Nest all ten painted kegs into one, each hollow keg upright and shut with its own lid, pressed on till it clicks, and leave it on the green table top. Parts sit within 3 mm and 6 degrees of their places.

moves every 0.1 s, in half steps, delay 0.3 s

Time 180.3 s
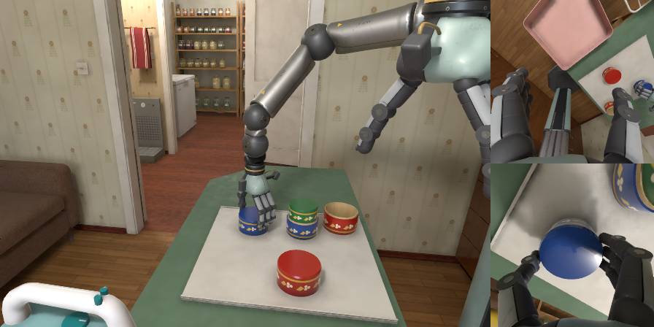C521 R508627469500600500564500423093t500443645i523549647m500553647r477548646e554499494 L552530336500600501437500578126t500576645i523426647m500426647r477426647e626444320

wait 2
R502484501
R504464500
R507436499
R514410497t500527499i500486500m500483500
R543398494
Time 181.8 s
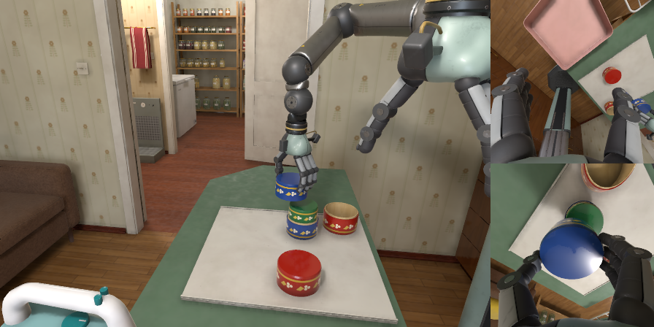C521 R539595465499600500564501423089t500445645i523548647m500552647r477547646e576484515 L552530336500600501437500578126t500576645i523426647m500426647r477426647e626444320

R506524500
R504520500
R504510500
hold
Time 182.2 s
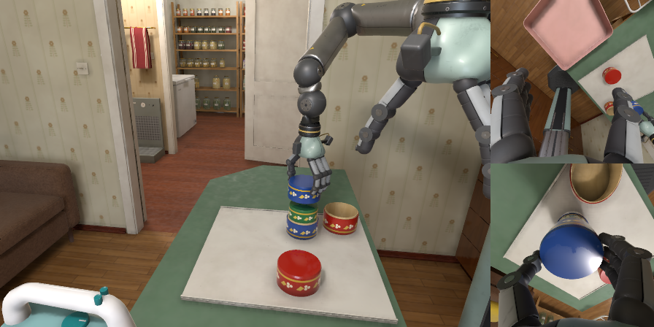C521 R545596464499600500564500423089t500445645i523548647m500552647r477547647e579484517 L551530336500600501437500578126t500576645i523426647m500426647r477426647e626444320

hold
hold
hold
R503504499
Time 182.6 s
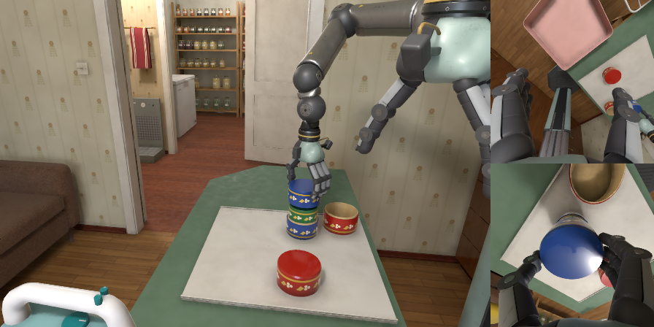C521 R545600464500600500564500423089t500445645i523548647m500552647r477547647e578484516 L552530336500600501438500578126t500576645i523426647m500426647r477426647e626444320

R503510499501500503500
R503518499
R503524499
R503532499
R503538499
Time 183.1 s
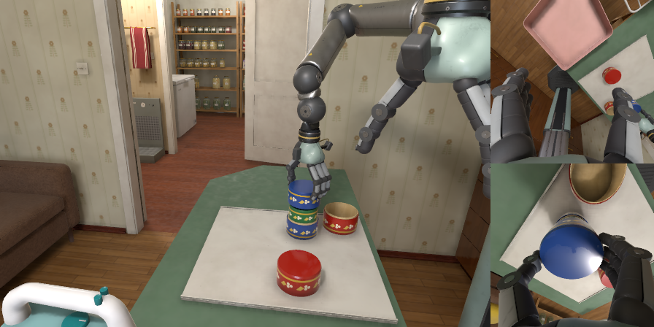C521 R545601464499600500564501423089t500445645i523548647m500552647r477547647e577485515 L551530336500600501437500578126t500576645i523426647m500426647r477426647e626444320

R503538499
R502530501
R502520501
R503514499
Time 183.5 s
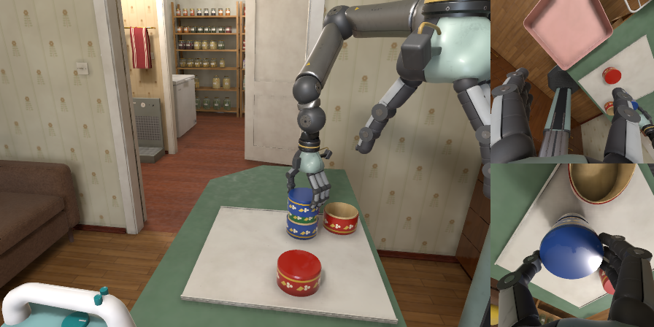C521 R545608464499600501564501423089t500445645i523548647m500552647r477547647e573486513 L552530336500600501437500578126t500576645i523426647m500426647r477426647e626444320

R504512500
R503510499
R504514501
R504518501
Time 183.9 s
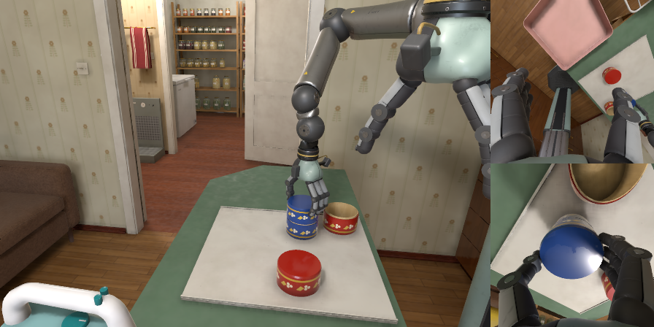C521 R545613464499600500564501423089t500445645i523548647m500552647r477547647e570488511 L551530336500600501437500578126t500576645i523426647m500426647r477426647e626444320

R502516501
hold
hold
hold
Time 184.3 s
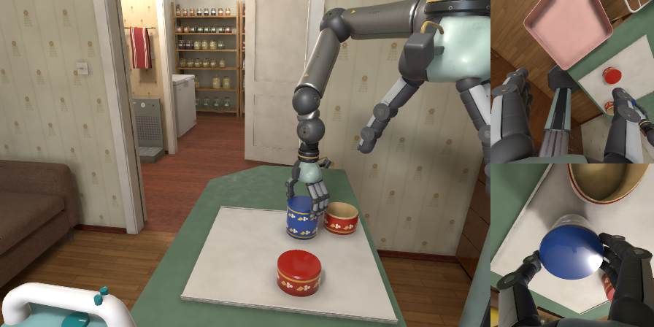C521 R545615463498600500564501423089t500445645i523548647m500552646r477547647e570488511 L552530336500600501437500578126t500576645i523426647m500426647r477426647e625444320

R504506501m500485500
R504496501
R504470501
R506438500
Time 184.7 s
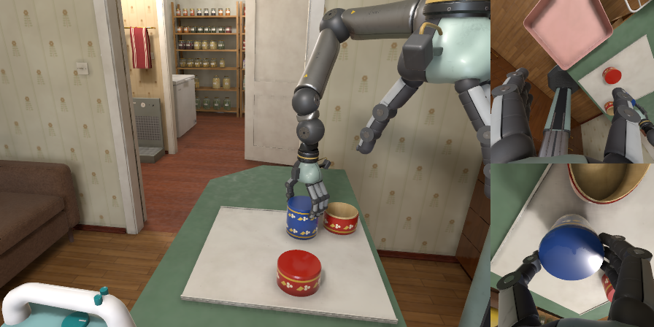C521 R545615463499600500564501423089t500445645i523548647m500552646r477547646e570488510 L552530336500600501437500578126t500576645i523426647m500426647r477426647e625444321

R523412503e550478535
R546404508
R581418517
R610444527
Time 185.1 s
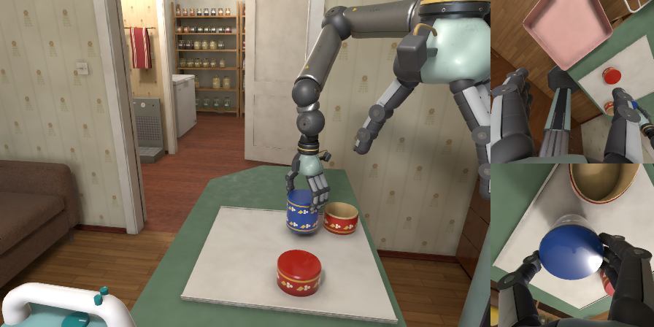C521 R545609464499600500564501423089t500445645i523548647m500552646r477547647e573486513 L551531337501600500438500578126t500576645i523426647m500426647r477426647e626444320

R620468529e592464533
R606486525e580472521
R569496515
R538500509
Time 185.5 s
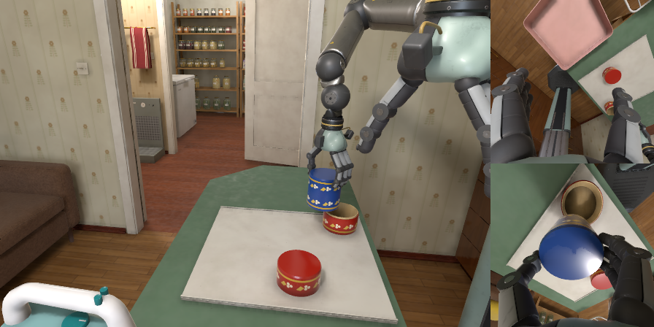C521 R564592468498600500564501423089t500445645i523548647m500552646r477547647e591479522 L552530336500600501437500578126t500576645i523426647m500426647r477426647e626444320

R513510501
R504522500
R502518501
R504510501
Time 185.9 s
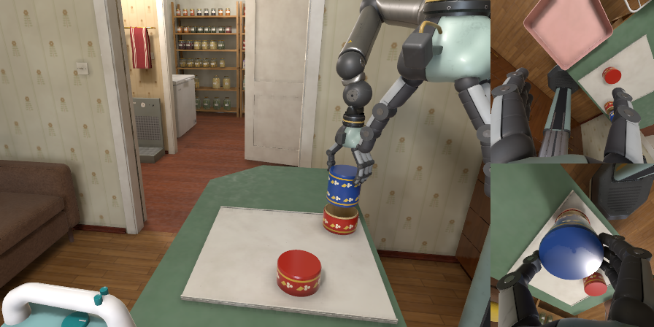C521 R577592471498600500564501423089t500445645i523548647m500552646r477547647e604474525 L552530336500600501437500578126t500576645i523426647m500426647r477426647e626444321

hold
hold
hold
hold
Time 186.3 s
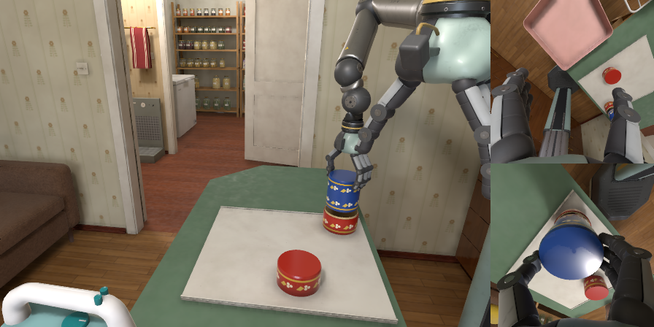C521 R577596472499600500564501423089t500445645i523548647m500552646r477547647e601475525 L551530337500600500438500578126t500576645i523426647m500426647r477426647e626444320

R503502499
R503508499
R503514499
R503518499
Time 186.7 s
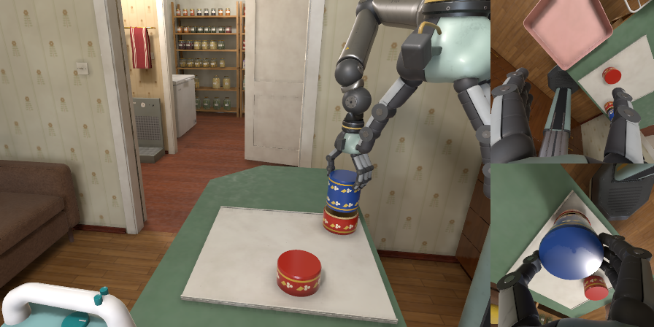C521 R577596472499600500564501423089t500445645i523548647m500552646r477547647e601475525 L552530336500600501437500578126t500576645i523426647m500426647r477426647e626444320

R503524499
R503530499e478520496
R502536501
R502536501
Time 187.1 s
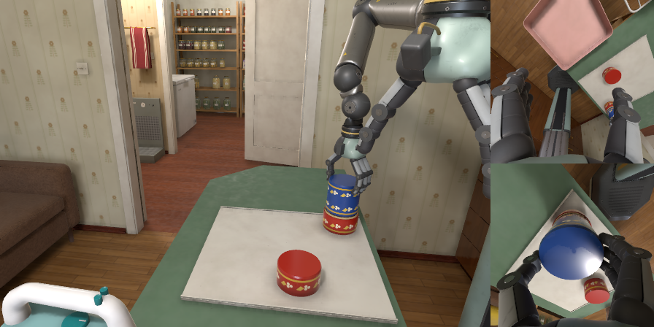C521 R577600471499600500564501423089t500445645i523548647m500552646r477547647e598477524 L552530337500600501437500578126t500576645i523426647m500426647r477426647e626444320

R504536500
R504530500
R503520499e470506488
R503510499e474500490
